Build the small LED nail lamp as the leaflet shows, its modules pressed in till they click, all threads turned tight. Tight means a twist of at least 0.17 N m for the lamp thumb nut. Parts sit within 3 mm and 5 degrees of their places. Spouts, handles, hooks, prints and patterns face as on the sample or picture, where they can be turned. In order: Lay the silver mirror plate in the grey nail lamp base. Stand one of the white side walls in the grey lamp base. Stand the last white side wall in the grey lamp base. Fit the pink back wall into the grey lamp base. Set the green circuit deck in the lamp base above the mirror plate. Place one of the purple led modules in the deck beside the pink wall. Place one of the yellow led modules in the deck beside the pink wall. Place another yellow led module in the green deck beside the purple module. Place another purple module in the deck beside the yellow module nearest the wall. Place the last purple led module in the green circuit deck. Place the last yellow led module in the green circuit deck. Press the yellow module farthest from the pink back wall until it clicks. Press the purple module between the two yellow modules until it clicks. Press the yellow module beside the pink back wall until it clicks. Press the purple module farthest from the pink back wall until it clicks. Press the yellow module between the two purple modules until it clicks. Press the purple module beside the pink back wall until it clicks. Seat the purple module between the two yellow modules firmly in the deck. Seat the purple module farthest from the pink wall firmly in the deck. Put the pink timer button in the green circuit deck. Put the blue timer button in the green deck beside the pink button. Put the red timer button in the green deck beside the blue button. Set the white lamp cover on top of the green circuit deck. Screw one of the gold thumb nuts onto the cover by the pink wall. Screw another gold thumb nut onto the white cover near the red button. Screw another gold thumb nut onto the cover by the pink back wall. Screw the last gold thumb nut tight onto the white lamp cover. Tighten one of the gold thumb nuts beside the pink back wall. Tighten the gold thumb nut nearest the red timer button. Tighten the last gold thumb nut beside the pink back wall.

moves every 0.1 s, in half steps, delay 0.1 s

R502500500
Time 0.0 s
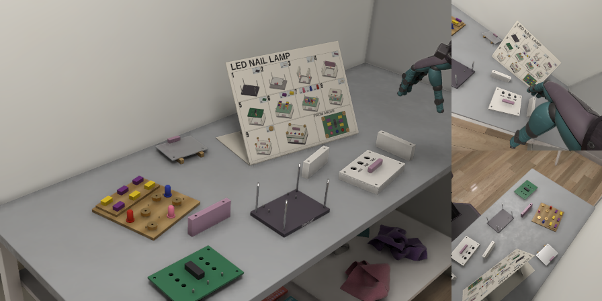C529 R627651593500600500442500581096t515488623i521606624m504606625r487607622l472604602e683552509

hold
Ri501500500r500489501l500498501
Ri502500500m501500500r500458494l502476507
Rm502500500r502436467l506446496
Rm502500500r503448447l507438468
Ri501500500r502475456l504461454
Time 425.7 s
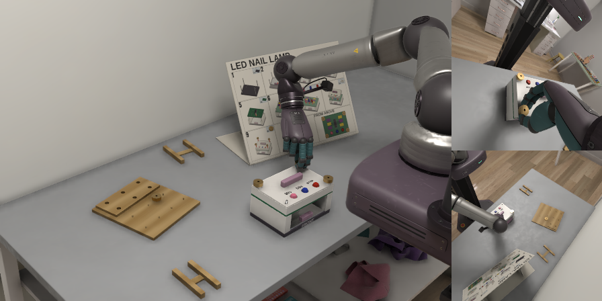C529 R555695587500600500521500402017t515530624i523563625m506562625r490543556l478542551e618608579

R499494496500408500500t500496500i500504500m500504500
R499496496500374500500
R499496496502356500500
R500496498502350500500r500498502l500499502
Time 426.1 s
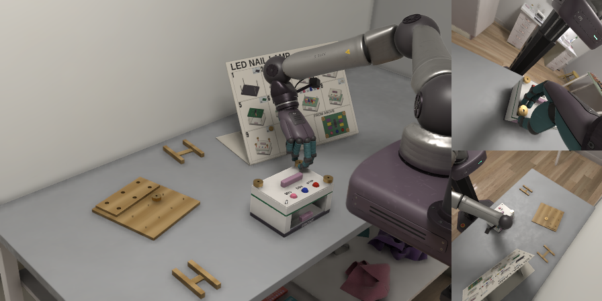C529 R555694587499600500555501417025t515526624i524566625m506566625r490543556l478542551e611607579

R500496498502350498500m500501500r500499504e454456497
R502496498502350498500r500498507l501498505
R502498498502350498500m501501500l501499503
R502498498500350498500r500500504e504444491
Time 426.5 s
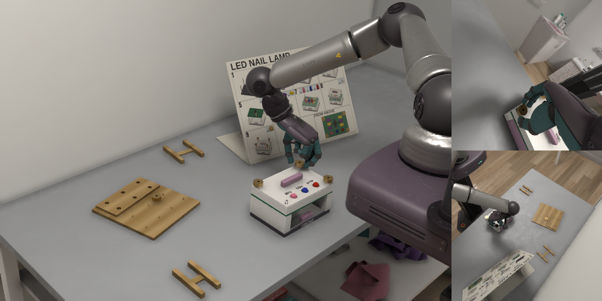C529 R555694587499600501599501485027t515525624i524567625m506567625r490541560l478541554e603599579

R502498498500350498500i500501500r500500502l501499503
R502498498500350498500r500500502
R502498498502358498500t500505500i500495500m500496500r500499503l500499504e546440485
R501502496502396500500i500495500l500500502
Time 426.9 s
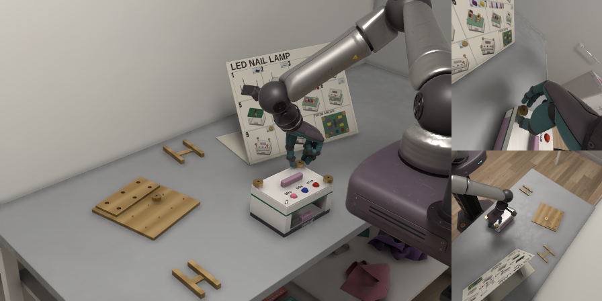C529 R555694587499600500578501563027t515525624i524568625m507567625r490541564l479539558e605590577

R501506496t500505500i500495500m500496500
R501506496500476500500t500502500i500499500m499500500
R500504498500500500500t500506498i499497499m500498499r500500498l500500499
R500502498500544500500t501511497i499494498m500496498r500500497l501500497
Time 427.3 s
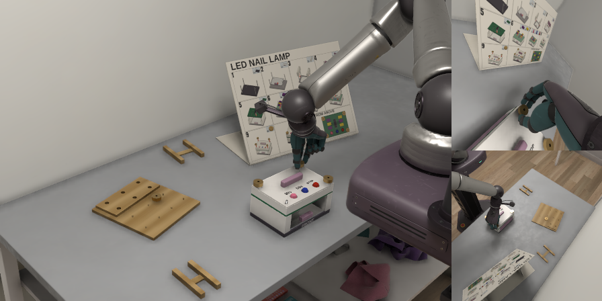C529 R555695587500600500543500590020t515530625i524565626m507564625r490540566l479539560e610585576

R498500500500592502500t501512496i499493498m500495498e466542513
R498500500500628500500i499492498m500494498r500500497l501501497
R500500500500644500500i499493498r500500497l501500497e460568514
R502500498498648500500t504512497i499494498
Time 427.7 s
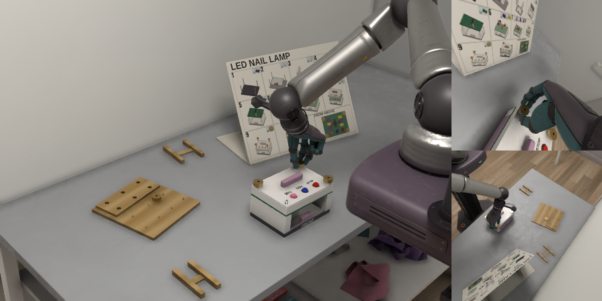C529 R555695587499600500572500569018t513531624i524563625m506564624r490540563l479539557e606590577

R501500496498650500500t506512497r500500497l500500498
R501498496498652500500e502560508
R502498498498652500500t507513497m499494498r500501497l500500498
R502498498498650500500t507510497i499496499m499495498l500501498e536558505
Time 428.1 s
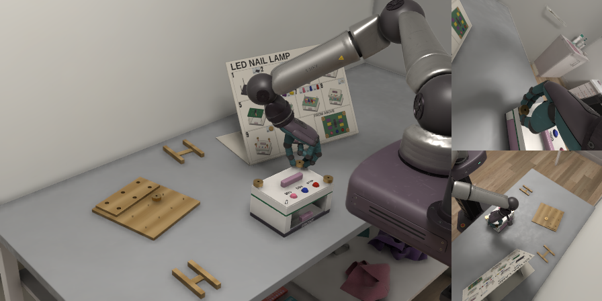C529 R555695587499600501600501505017t512531624i524562625m507564625r490540560l479539554e603599579

R501498496498646500500t507512497i498495499m499494498r500501498
R501498496498630500500r500501498
R504498499498608500500t508513497i498493498m500496499l500501499
R504498501498582500500m500498500r499501499
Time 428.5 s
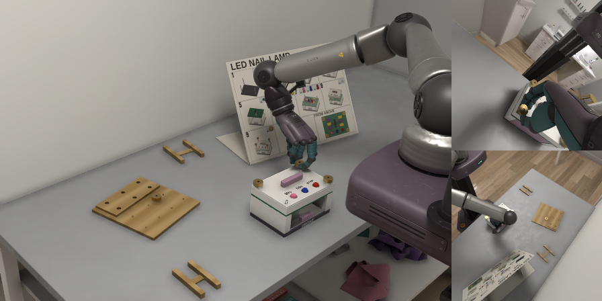C529 R555695587499600501565501424016t511531624i524563625m506561624r490541557l479540552e610607579

R506498501500562500500
R506500501500544500500t511513496r499501499
R504500499500532500500
R506500499500520500500
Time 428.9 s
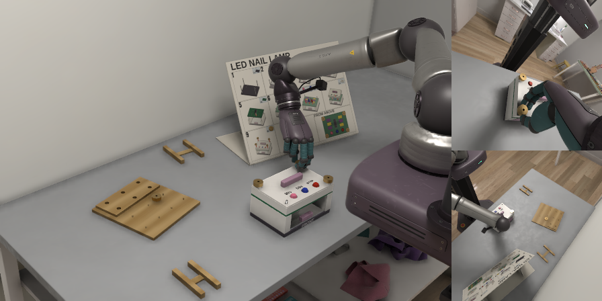C529 R555695587499600500532500405016t511531624i524563625m506560624r490542556l478541551e617609579

hold
R506500499502504500500
hold
hold
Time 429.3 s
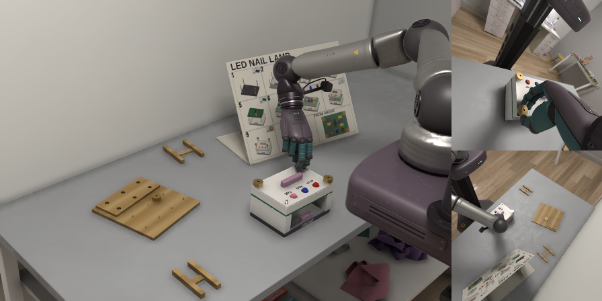C529 R555695587499600499521500402016t511531624i524563625m506561624r490542556l478541551e618609578

hold
R506496499t506507499i499496499m500499500
R506492499t501500500i500499500m500499500
R506490499t500498500i500502500m500502500
R504490499t501496500i500504500m500504500
Ri500504500
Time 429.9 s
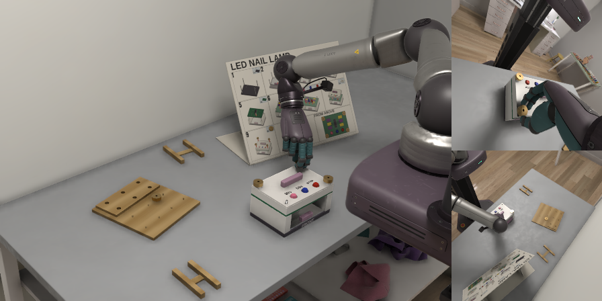C529 R555695587499600500520500402018t510529624i524563625m506561625r490542556l478541551e619609578

hold
Rt502499500m500503500r500498503l501498502
Rt502500500r500498506l500498505
Rt503500500l501498505
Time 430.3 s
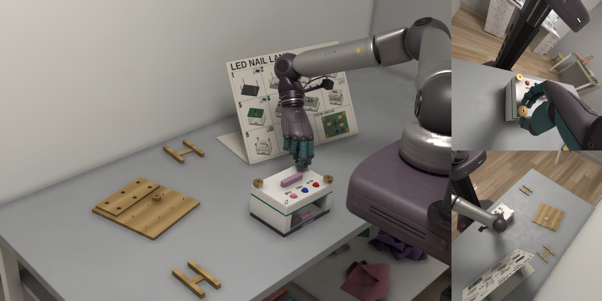C529 R555694587500600500521500402025t512526624i524567625m506565625r490542557l478541551e619608578

Rm500501501r500500503l500500503
R502488498r500500502l501500502
R502472498r500500502
R502458498l500500502
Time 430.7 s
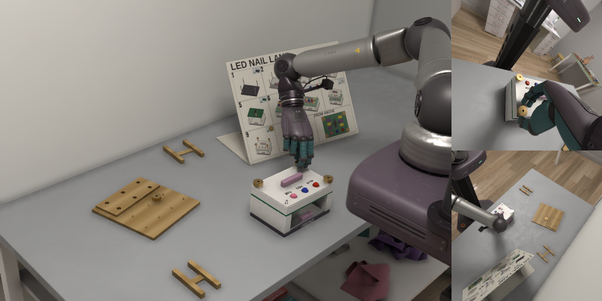C529 R555694587500600500521500402026t515526624i524567625m506567625r490540562l478539556e619608578

R502454498r500500502l500500502
R500462498r500500502
Rr500500502l501500502
hold
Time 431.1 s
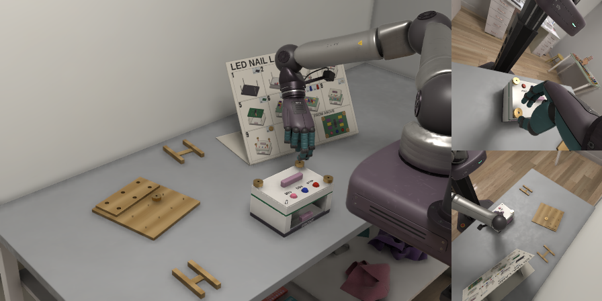C529 R555687587499600500521500402026t515526624i524567625m506567626r490540565l478539559e620604578

hold
hold
B500499500
B500490500
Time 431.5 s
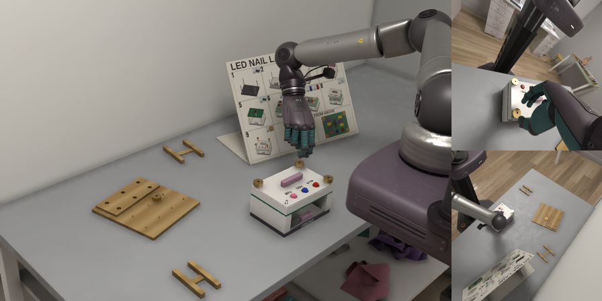C529 R555686587500600500521500402026t515526624i524567625m506567626r490540566l479539560e620604578

B500477500
B500468500
B500471500
B500484500
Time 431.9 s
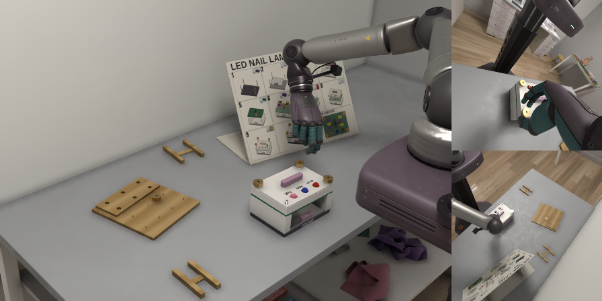C529 R562686594500600500521500402026t515526624i524567625m506567626r490540566l479539560e626604583

hold
hold
hold
hold
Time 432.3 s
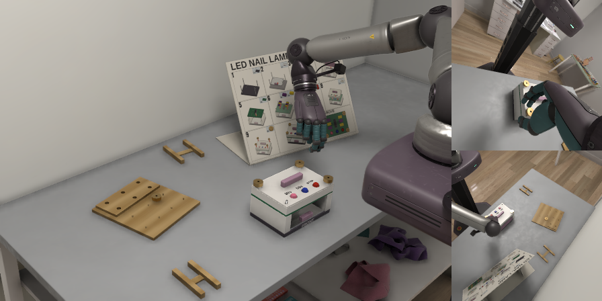C529 R563686595500600500521500402026t515526624i524567625m506567626r490540566l479539560e629604586

hold
hold
hold
hold
R496496491500488500500t500499501i500501500m500501500
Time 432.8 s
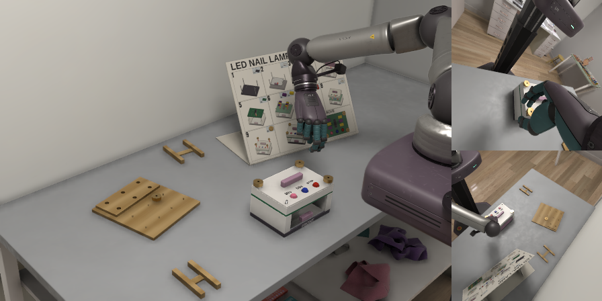C529 R564686595500600500521500402026t515526624i524567625m506567626r490540566l479539560e629604586

R493494485500474500500
R487490476500456500500t500499500
R482490469500444500500
R477488466500434500500
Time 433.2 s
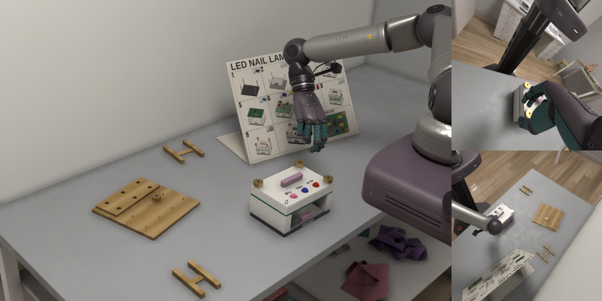C529 R563685594499600500532500405028t515525625i524568625m506568626r490540566l479539560e626603587

R475490466500430500500
R471490467500426500500
R471490467500426500500e433476499
R469492468500426500500e425462495
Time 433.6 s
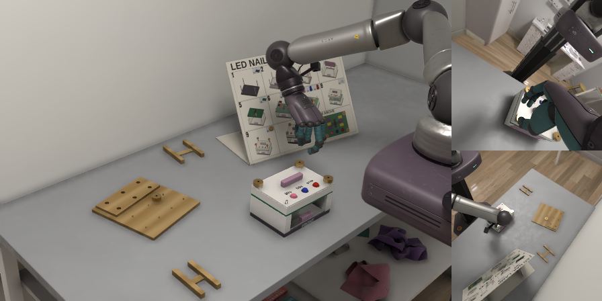C529 R559684589499600500561500420028t515525624i524568625m506568626r490540566l479539560e617600587

R467492470502428500500e429462492
R468494472502428500500e433470491
R466496472500426500500e436470488
R466496474500426500500e436462484
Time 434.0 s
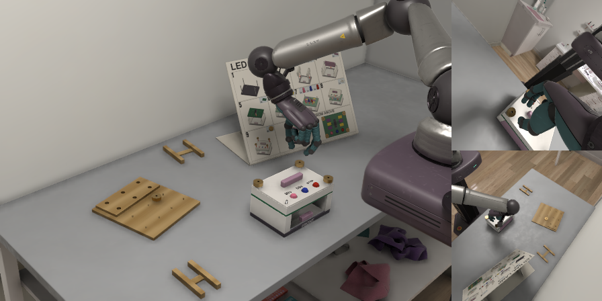C529 R554683585499600500587501451028t515525624i524568625m506568626r490540566l479539560e607595586

R465496477500426500500e435464482
R463498477500428500500
R463498477500428500500
R463500477500428500500
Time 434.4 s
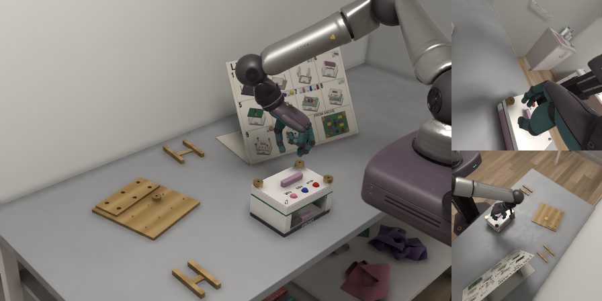C529 R548683580499600500600501496028t515525624i524568625m506568626r490540566l479539560e597589584

R461500477502426500500
R461502479502426500500
R460502482502426500500
R460502482500426500500e473492489
